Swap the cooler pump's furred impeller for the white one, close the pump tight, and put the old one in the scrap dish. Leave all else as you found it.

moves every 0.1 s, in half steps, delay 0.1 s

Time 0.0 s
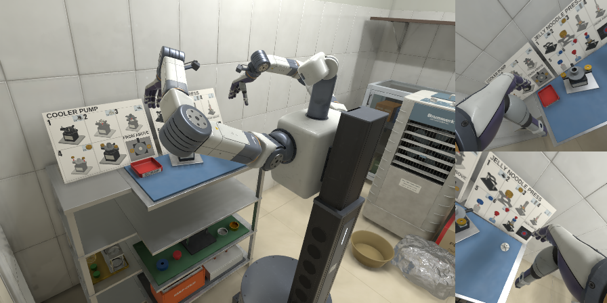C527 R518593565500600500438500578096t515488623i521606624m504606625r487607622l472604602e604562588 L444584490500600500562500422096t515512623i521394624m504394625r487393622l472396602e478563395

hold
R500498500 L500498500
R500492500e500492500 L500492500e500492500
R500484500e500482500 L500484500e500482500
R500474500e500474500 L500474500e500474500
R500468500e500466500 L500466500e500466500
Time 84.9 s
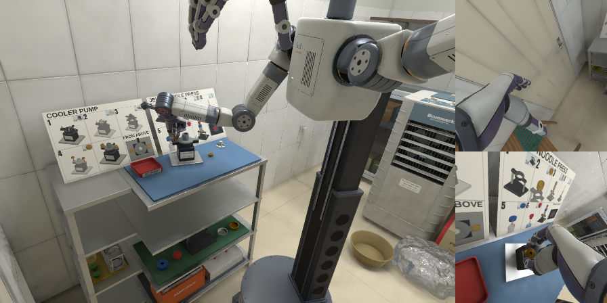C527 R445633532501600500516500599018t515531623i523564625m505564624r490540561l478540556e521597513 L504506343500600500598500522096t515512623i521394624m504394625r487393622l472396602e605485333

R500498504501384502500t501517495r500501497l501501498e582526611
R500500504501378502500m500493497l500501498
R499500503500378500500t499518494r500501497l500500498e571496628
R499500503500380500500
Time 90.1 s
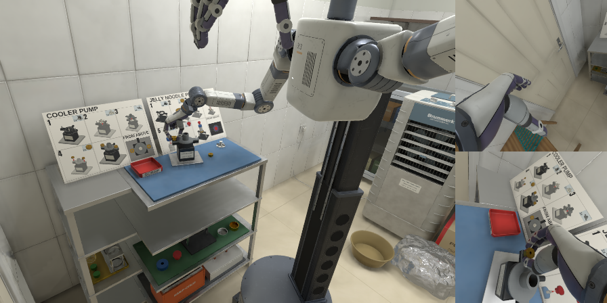C527 R445633532500600500400500503018t517531624i523564625m506564625r489543556l478542551e546592563 L505506344500600500598500522096t515512623i521394624m504394625r487393622l472396602e605485333

R498500504500536500500t500504499i500498500m500498500
R498500504500572500500t501499500i500501500m500501500
R497500502500600500500t501497500i500503500m500503500
R497500499500614500500
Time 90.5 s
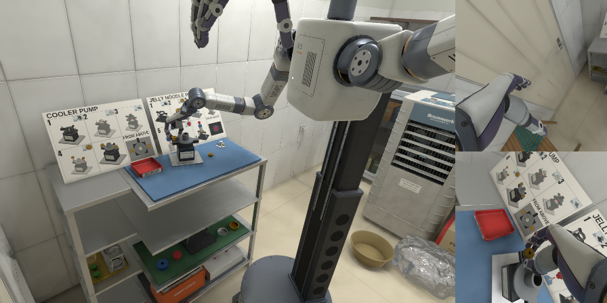C527 R445633533500600500406500535021t517528624i524565625m506564625r489543556l478542551e546597555 L505506344500600500598500522096t515512623i521394624m504394625r487393622l472396602e605485333

R498500497500620500500i500502500
R498500497502620499500e429504381
R496500498502620499500
R496498498502616499500t498500500i500496500m501497500r501498510l501498509
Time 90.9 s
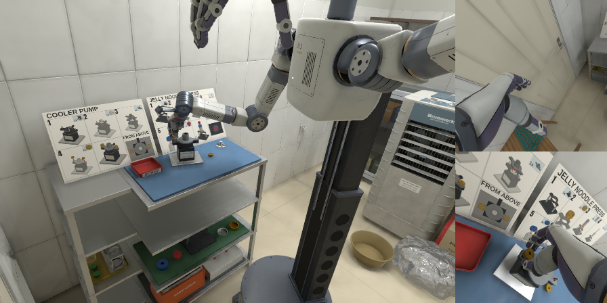C527 R445633533500600499463501593026t517526624i524567625m506567625r489543556l478542551e536602530 L505506344500600500598500522096t515512623i521394624m504394625r487393622l472396602e605485333

R498500497502612499500t499506499i500498500m501499500l501498508
R499500498501594497500t500513497i499496499m500496499r500499505l501499504
R499500498501526497500t501520495i499493498m499493498r500500497l500500498
R498500501502452499500t502519494i499493498m499492497r500500497e533518533
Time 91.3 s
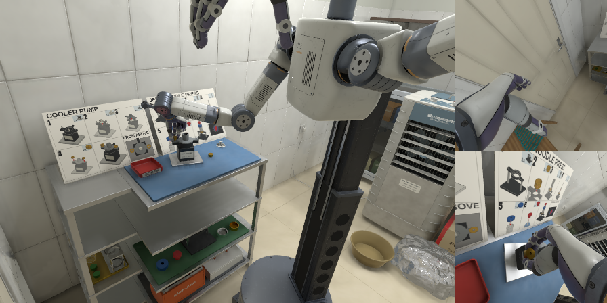C527 R445633532500600499532501595020t514530624i523564625m506565625r490541564l479540558e520596512 L505506344500600500598500522096t515512623i521394624m504394625r487393622l472396602e605485333

R502500503502404499500i499492498m500491497r500500497l500500498
R503498505500388500500t502517495i499492498r500500497l501501498
R500500504498380501500t501518494l501501498e584524603
R499500503498380501500r500501497l500501498
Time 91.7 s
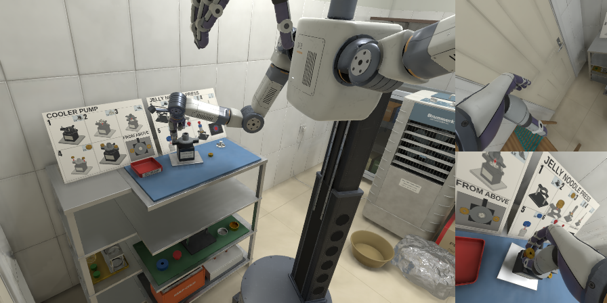C527 R445632532501600500468500595018t517530624i523563625m506563624r490540560l479540554e531601522 L505506344500600500598500522096t515512623i521394624m504394625r487393622l472396602e605485333

R499500503500378500500i499493498l500500498
R500500504501380502500e556470633
R500498504499384503500t499517495i499494498m500494498r499501498l500501498
R500498504498402501500t499513496i499495498m500496498l500501499
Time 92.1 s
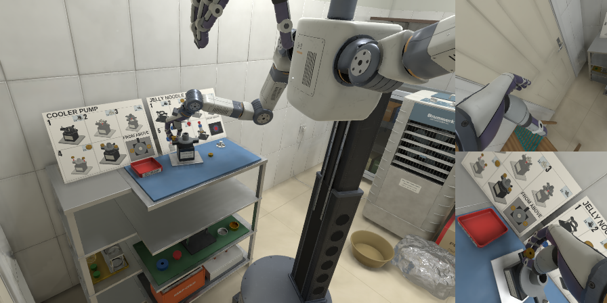C527 R445633532500600501409500540017t517530624i524563625m506563624r490541557l479540552e544600546 L505506344500600500598500522096t515512623i521394624m504394625r487393622l472396602e605485333

R498498504498472501500t499504499i500498499m500498499r500500501l500500501
R497500502498546501500t500498500i500501500m500501500l500499501
R497500499498594501500t499497500i500502500m500503500
R499500498500612500500t500498500i499503500
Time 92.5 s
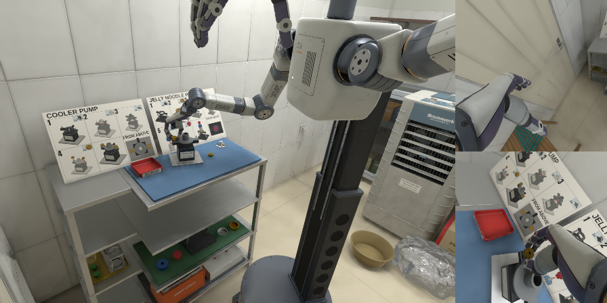C527 R445632533500600500406500535021t516528624i524565625m506564624r490541558l478541552e546597554 L505506344500600500598500522096t515512623i521394624m504394625r487393622l472396602e605485333

R496500498500620500500e443524373
R496500498502620499500i500501500m500501500
R497500499502620499500
R499500498502620499500t499501500i500497501m500497501r500499508l501499507
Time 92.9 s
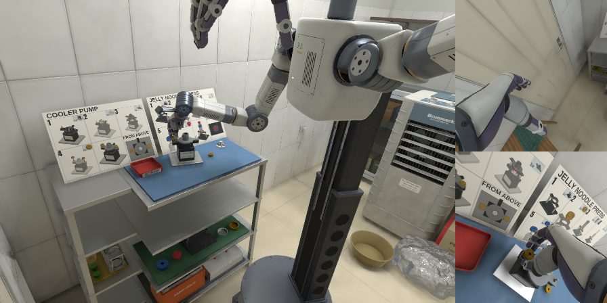C527 R445633533500600500462500593026t516526624i524567625m506566624r490541558l478540552e536602530 L505506344500600500598500522096t515512623i521394624m504394625r487393622l472396602e605485333

R499498498502614499500e409462420
R498498497502592499500i500501500m500501500
R499500498502526499500t500509499i500498499m500498499r500500501l500500501
R499500498499452498500t501516496i499494498m500495498r500500497l500500498
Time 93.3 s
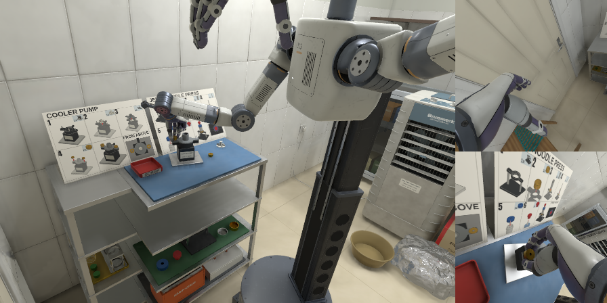C527 R444632532500600500531500595024t515526624i524565625m506565625r490540566l479539559e520596513 L505506344500600500598500522096t515512623i521394624m504394625r487393622l472396602e605485333

R502500503500406500500t501521493i499490497m500490496
R502498503500388500500t501518494i499494498m500492497r500500497l501500497e582532592
R502498503500380500500t500519494i499494498m500491497r500500497e583520620
R502498503500380500500m500492497l501501498
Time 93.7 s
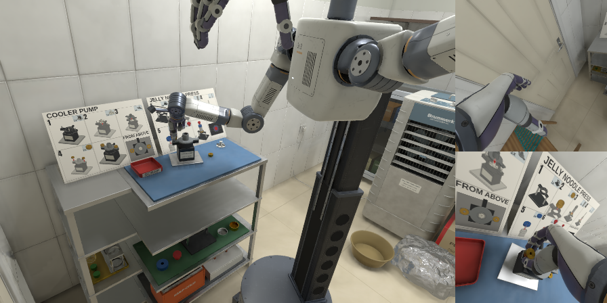C527 R445633532501600501468500595018t517530624i523563624m506563625r490540562l479539556e531601522 L505506344500600500598500522096t515512623i521394624m504394625r487393622l472396602e605485333

R500498504500380500500r500500497l500500498e567486628
R500498504498378501500l500500498
R500498504498386501500r500501497l500500498
R500498504498404501500t498514496i499495499m500494498r500500498
